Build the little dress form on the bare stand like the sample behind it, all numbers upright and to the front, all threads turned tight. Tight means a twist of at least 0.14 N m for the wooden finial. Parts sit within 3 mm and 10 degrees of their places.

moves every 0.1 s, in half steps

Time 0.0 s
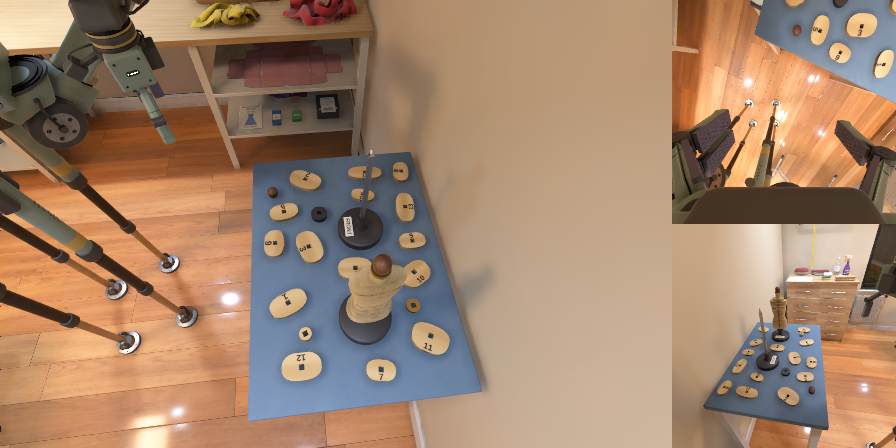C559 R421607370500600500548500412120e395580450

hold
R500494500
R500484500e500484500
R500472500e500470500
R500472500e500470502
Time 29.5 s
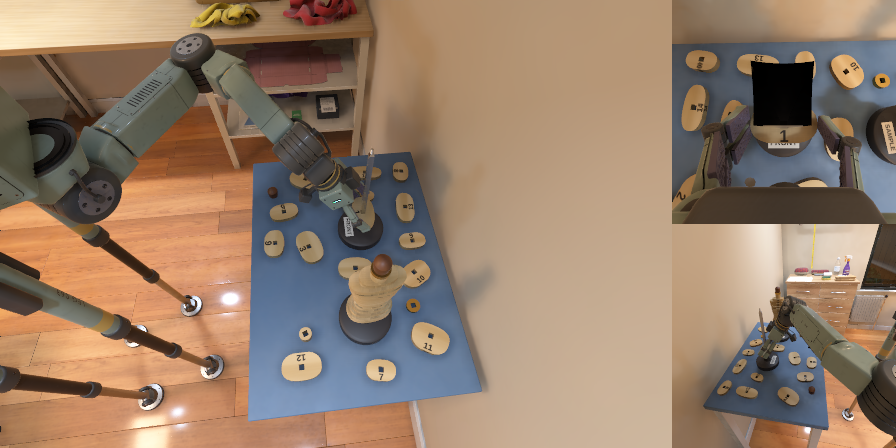C559 R518659353552585504508500400084e427613419

hold
hold
hold
hold
hold
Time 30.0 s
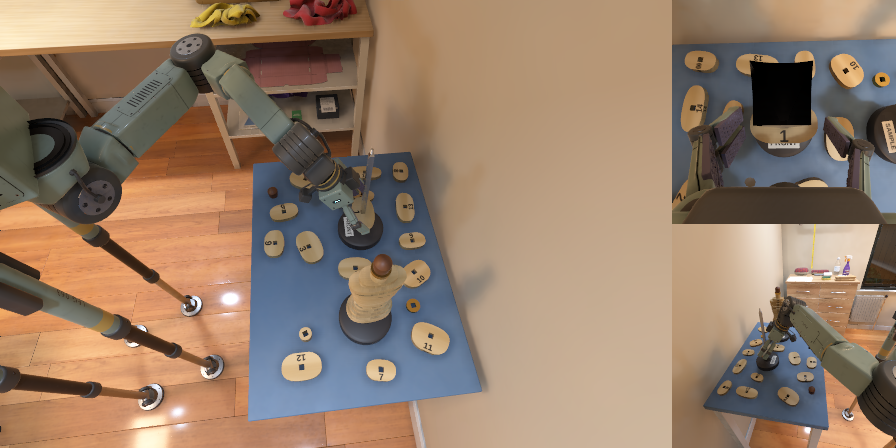C559 R518659353552585503507500400099e427613420

R490494501500498502500
R473484499
R458474496495488503500
R446466497484470510500
R440464501478450518475
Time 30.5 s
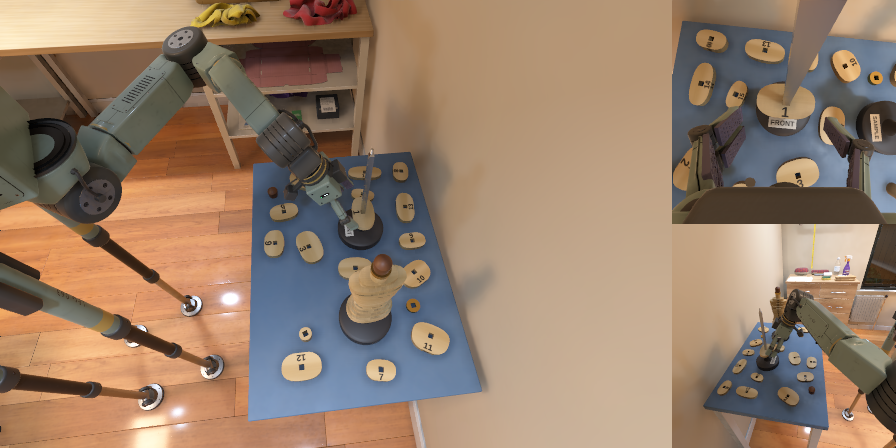C559 R508653353547588505522494403099e424610421

R435464502475436523500
R437464506475430525500
R439466512475424525500e497478497
R448472524481422523500e495478497
R458482536486420524500
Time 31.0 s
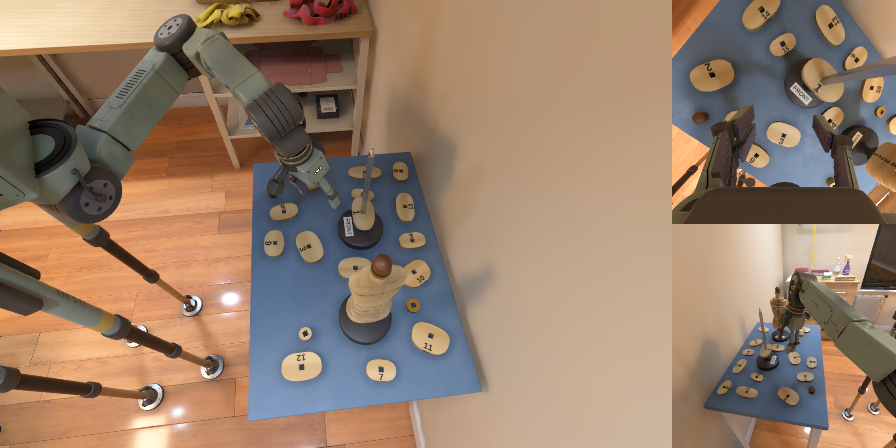C559 R493645357523597509578487439074e422603420

R473492546490416525500
R487504553494416524500
R498514556497416521500
R502518557503416520500
R500520556509418520500
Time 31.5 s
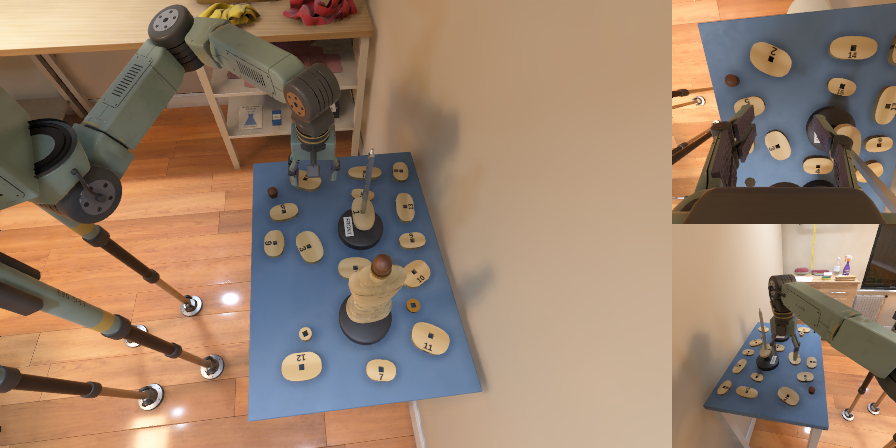C559 R490647369497599512600502503074e423598419

R496522555513420519500
R489526554517420518500
R483528556521420517500
R481532554525424516500
R476538552527430516500e508486490
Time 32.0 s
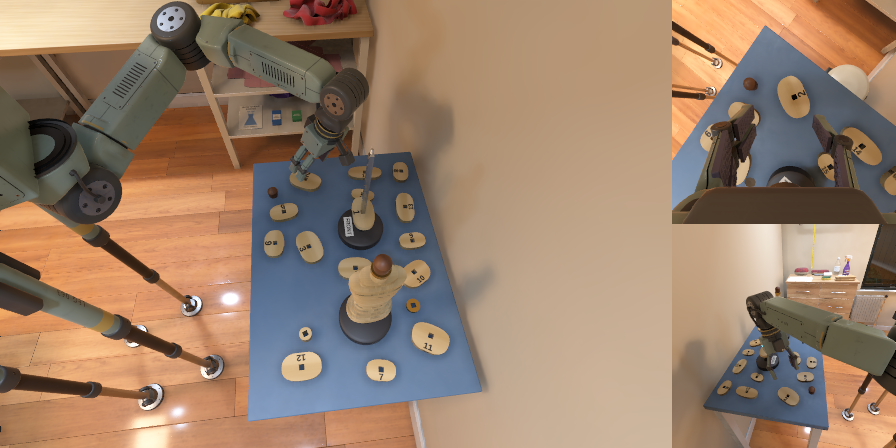C559 R487655385468593516566510574074e426596416

R476544543528438513500e507480488
R480546534525450510500e512490489
R487544520518466508500
R492540510509482504500
R497526503504492501500
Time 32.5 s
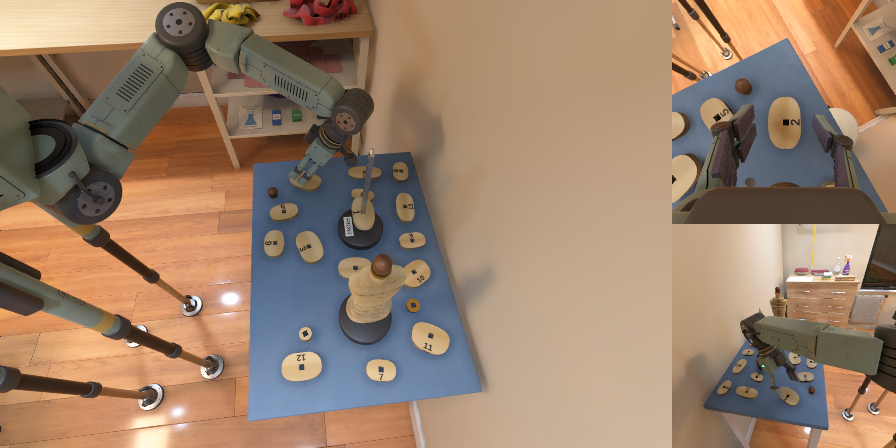C559 R483666392455587517537501593074e428595414

R498512500
hold
hold
R500516500
R500534502
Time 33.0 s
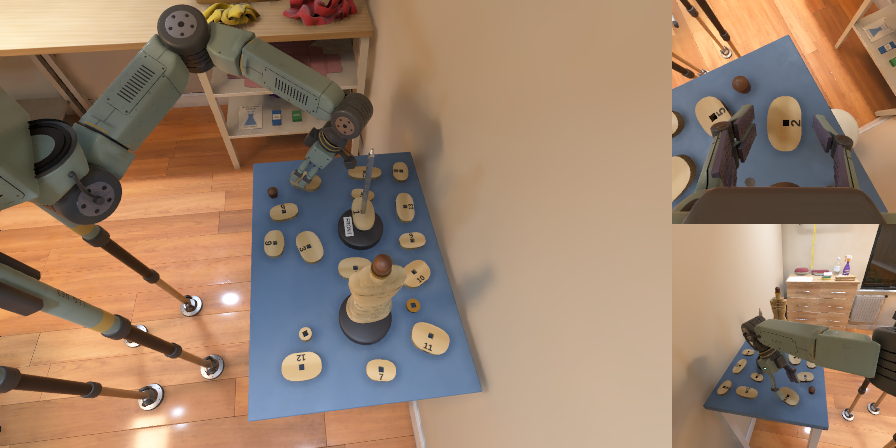C559 R483669392455587518537500593074e428596414

R500542500
R502538500
R502528500
R500520500
hold
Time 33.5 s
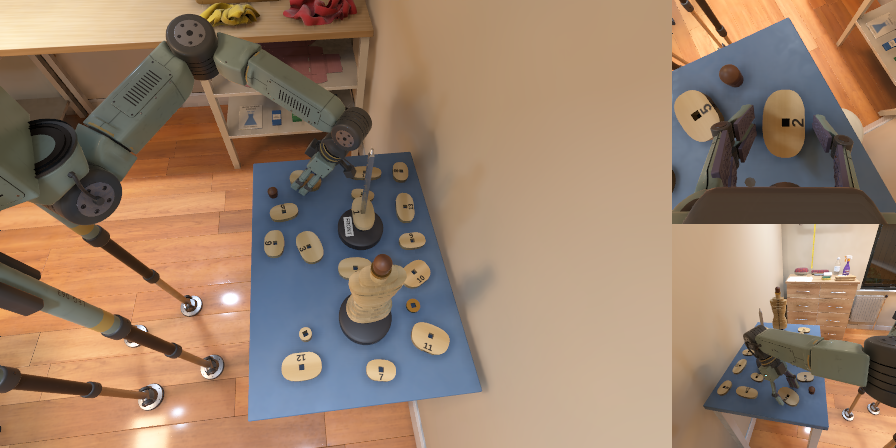C559 R483677392455587518537500593074e430601415

hold
hold
R500500500500500500475
hold
hold
hold
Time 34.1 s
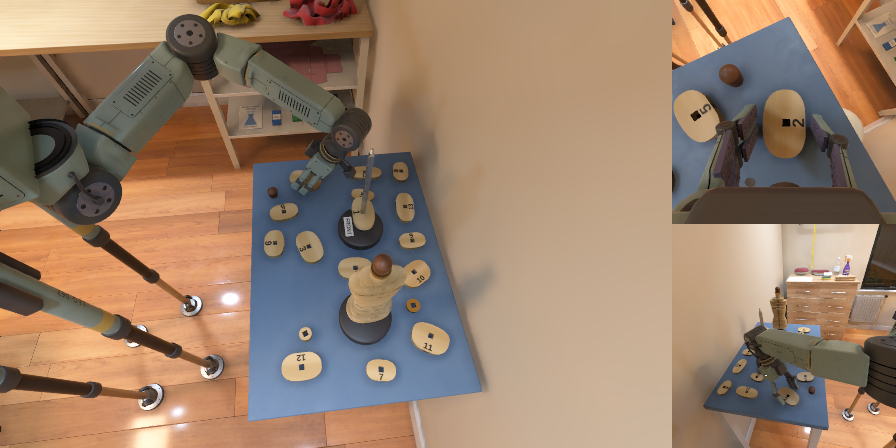C559 R483677392455587518537500593063e430601415

hold
hold
hold
hold
hold
